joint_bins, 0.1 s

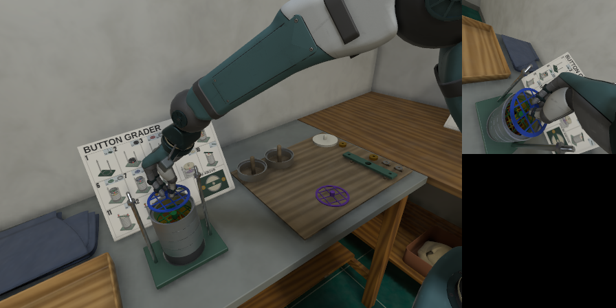R joints -14 23 97 23 0, 643 166 216, 0 0 -100, 97 25 0, 7, tips 15 35 124, 21 57 125, 4 57 126. Torso joints 592. Base. Camera 177 376 586, 63 -58 -51, -72 -68 -11

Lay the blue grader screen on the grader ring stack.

128 129 128 127 128 0 128 128 128 128 128 128 128 128 128 128 128 128 128
